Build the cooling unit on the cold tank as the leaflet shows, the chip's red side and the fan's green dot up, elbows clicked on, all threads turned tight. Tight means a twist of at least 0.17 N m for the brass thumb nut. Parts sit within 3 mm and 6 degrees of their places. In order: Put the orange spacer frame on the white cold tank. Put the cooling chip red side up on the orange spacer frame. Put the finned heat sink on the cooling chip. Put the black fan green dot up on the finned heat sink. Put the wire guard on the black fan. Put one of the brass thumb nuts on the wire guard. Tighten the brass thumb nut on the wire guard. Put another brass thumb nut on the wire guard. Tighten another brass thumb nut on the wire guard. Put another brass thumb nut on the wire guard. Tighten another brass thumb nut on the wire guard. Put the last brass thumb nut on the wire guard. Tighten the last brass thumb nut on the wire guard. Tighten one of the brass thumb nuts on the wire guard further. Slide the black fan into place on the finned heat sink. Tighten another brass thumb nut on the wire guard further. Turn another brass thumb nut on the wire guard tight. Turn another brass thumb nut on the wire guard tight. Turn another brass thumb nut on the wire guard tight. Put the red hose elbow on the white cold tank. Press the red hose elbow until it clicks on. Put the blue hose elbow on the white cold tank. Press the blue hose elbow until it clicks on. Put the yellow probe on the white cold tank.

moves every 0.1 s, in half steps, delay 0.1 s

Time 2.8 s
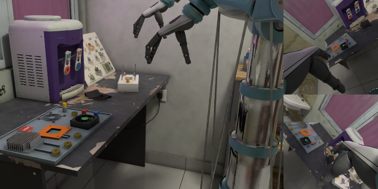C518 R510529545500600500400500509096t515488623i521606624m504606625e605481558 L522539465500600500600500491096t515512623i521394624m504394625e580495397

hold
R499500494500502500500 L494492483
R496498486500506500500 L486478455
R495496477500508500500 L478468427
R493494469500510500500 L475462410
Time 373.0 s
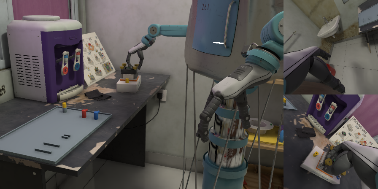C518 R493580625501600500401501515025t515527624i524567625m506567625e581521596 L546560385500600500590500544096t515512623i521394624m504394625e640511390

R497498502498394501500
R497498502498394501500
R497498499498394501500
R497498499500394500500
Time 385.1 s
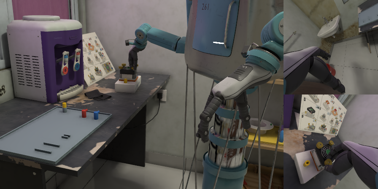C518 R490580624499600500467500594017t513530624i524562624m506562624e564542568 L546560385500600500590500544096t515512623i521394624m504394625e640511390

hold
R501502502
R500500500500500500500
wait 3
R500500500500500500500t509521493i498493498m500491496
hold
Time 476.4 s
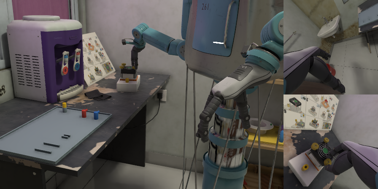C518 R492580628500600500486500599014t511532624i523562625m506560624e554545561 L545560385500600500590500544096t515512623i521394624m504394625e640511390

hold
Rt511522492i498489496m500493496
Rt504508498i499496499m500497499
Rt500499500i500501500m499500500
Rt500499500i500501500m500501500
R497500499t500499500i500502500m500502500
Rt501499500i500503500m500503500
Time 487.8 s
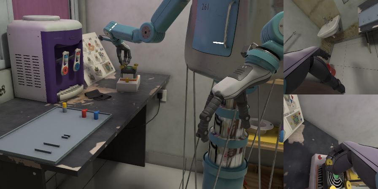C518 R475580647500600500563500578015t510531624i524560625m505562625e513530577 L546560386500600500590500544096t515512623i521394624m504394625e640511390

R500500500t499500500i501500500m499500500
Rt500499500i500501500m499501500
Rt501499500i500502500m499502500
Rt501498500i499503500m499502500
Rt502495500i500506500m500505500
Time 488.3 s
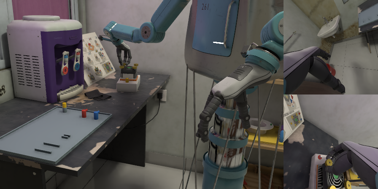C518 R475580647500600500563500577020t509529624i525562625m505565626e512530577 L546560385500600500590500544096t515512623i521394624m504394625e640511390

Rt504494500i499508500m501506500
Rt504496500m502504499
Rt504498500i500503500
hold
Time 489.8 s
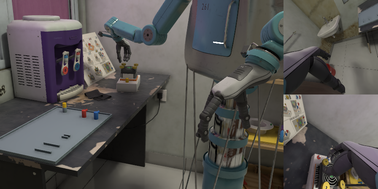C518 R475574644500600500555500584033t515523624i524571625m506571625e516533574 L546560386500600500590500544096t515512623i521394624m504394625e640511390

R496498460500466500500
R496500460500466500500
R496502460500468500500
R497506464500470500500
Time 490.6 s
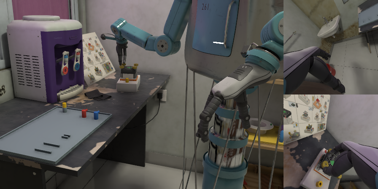C518 R474575629500600501514499599033t515523624i524571625m506571625e530542564 L546560385500600500590500544096t515512623i521394624m504394625e640511390

hold
R501504497497494499500
R501510494497490499500
R502514496
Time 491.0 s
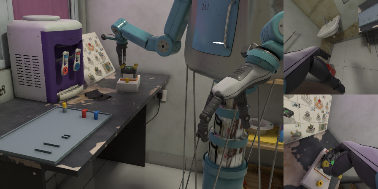C518 R474575629500600499511500599033t515523624i524571625m506571625e530542564 L545560385500600500590500544096t515512623i521394624m504394625e640511390

R501516497500498500500
R500516500
R500514500
R500510500
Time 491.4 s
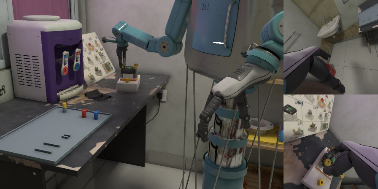C518 R474579628501600499509501600033t515523624i524571625m506571625e532542563 L546560385500600500590500544096t515512623i521394624m504394625e640511390

R500508500
hold
R500502500
hold
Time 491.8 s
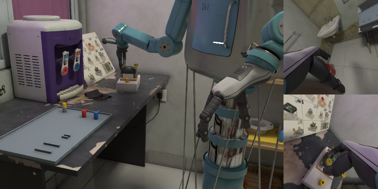C518 R474580628500600499509501600033t515523624i524571625m506571625e532542563 L546560385500600500590500544096t515512623i521394624m504394625e640511390

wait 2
Rt500505500i500495500m500495500
R499500503t500511500i500489500m500489500
R500500504t500504500i499499500m500499500
R500498504t501513497i499494498m500495498
Rt502521492i498491496m499491495
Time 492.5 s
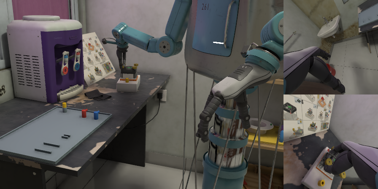C518 R474580629500600499509501600020t515529624i524564626m506565625e532542563 L546560386500600500590500544096t515512623i521394624m504394625e640511390

R498498501500502500500t503528489i498486496m499487495
hold
R499498503t503526489i498487496m500489496
Rt503527489m500489496
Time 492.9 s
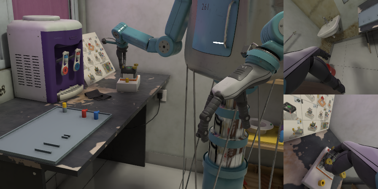C518 R474580629501600499510501599016t515532623i523563625m506563624e531542563 L546560385500600500590500544096t515512623i521394624m504394625e640511390

R501498502501502502500
R499498503501512502500
R499500503500522500500e480494503
R499500503500530500500
R499498503500532500500
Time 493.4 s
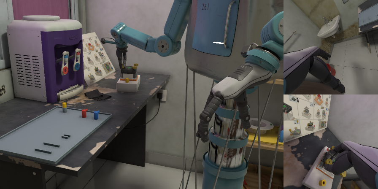C518 R474580629500600499518501598016t514532623i523562624m506563624e529542563 L546560385500600500590500544096t515512623i521394624m504394625e640511390

R501500502500532500500
R501500502500532500500
R501498502499534498500t509527489m500487495
R501498502499532498500
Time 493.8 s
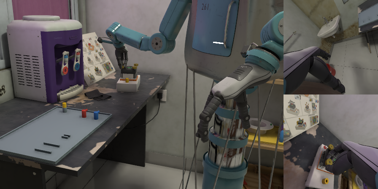C518 R473580629499600499540501592015t510532623i524562624m506564625e523539563 L545560385500600500590500544096t515512623i521394624m504394625e640511390

R501500502500520500500
Rt512527489m499486494
hold
hold
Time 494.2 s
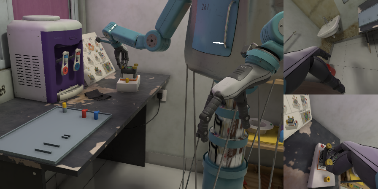C518 R473580629500600499553501585015t509532623i524561624m507564625e518537563 L545560385500600500590500544096t515512623i521394624m504394625e640511390

Rt510521493i498492498m499489496
Rt504507498i499497499m499496498
Rt500499500i500501500m500501500
Rt500499500i500502500
R502500499t501499500i500502500m500502500
Rt501499500i500502500m500503500
Rt501498500i500503500m500503500
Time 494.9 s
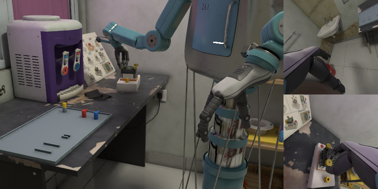C518 R474580629500600499553501585021t508529623i524563624m507566625e518537563 L546560385500600500590500544096t515512623i521394624m504394625e640511390

Ri500503500m500501500
Ri500501500
Rt503498500
Rt504498501i500501501
Rt505498501i500502501
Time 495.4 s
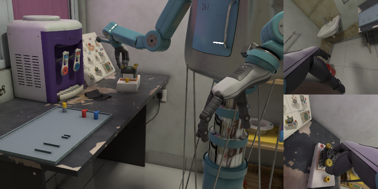C518 R474580629500600499553501585024t509527623i524566624m507568625e518537563 L546560385500600500590500544096t515512623i521394624m504394625e640511390

Rm499501501
R500498500i500501500
R500488500t501500500
R500476500500496500500t501500500
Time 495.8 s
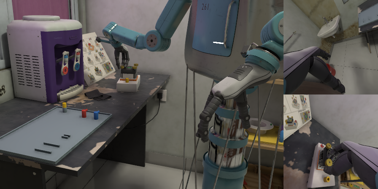C518 R474580629500600499553501585028t514525624i524568625m506569626e518537563 L546560385500600500590500544096t515512623i521394624m504394625e640511390

R494466501500474500500
R488462500500452500500
R481460500502434499500
R475462497502426499500e547512523
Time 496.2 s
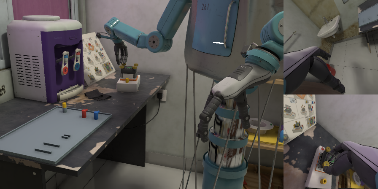C518 R472573629500600499537501593028t515525624i524568625m506569626e521539563 L545560385500600500590500544096t515512623i521394624m504394625e640511390

R472466494500424500500
R474466488500422500500
R481464481500422500500
R489468474500428500500
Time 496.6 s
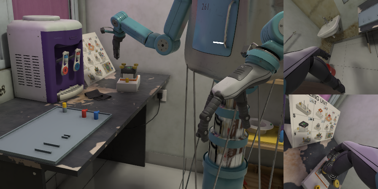C518 R467566628501600500482500598028t515525624i524568625m506569626e531541568 L546560386500600500590500544096t515512623i521394624m504394625e640511390

R496480482499454503500
hold
hold
hold
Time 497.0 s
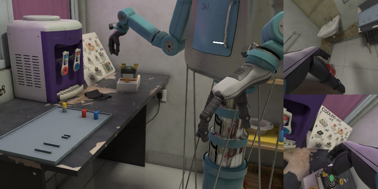C518 R465561624500600501449499586028t515525624i524568625m506569626e537541572 L546560385500600500590500544096t515512623i521394624m504394625e640511390

Rt500499501i500502501m500499499
Rt500491502i499512503m500491494
Rt500478502i496525502m499480478
Rt500469499i492532498m500476460
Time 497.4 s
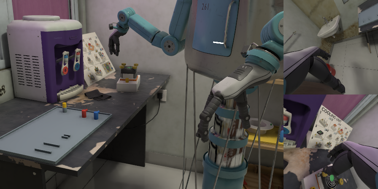C518 R465561624499600500450500586033t515521626i524575628m506564622e537541572 L546560385500600500590500544096t515512623i521394624m504394625e640511390

Rt501471497i493526496m500485458
Ri495514496m501495471
Rt500491498i498505498m501500488
Rm500500496
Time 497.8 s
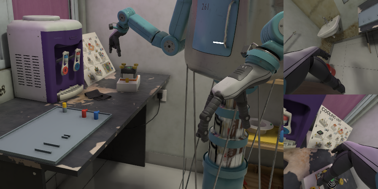C518 R465561624499600500450500586069t516490624i516603625m506544577e537541572 L546560385500600500590500544096t515512623i521394624m504394625e640511390

Rm500500498
Re512494523
Re530486552
R501500502e539476570
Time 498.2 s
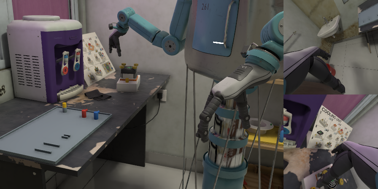C518 R465561624500600500450499586070t515488623i516603625m506544574e538541574 L545560385500600500590500544096t515512623i521394624m504394625e640511390

Re539468575
Re535460575
Re529454574
Re525448571
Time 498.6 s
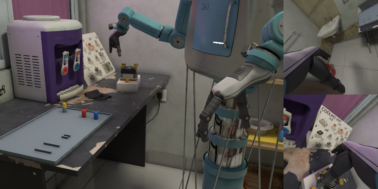C518 R465561624500600501450499586070t515488623i516603625m506544574e547534589 L546560385500600500590500544096t515512623i521394624m504394625e640511390

Re520442570
Re512448558
R500500500
hold
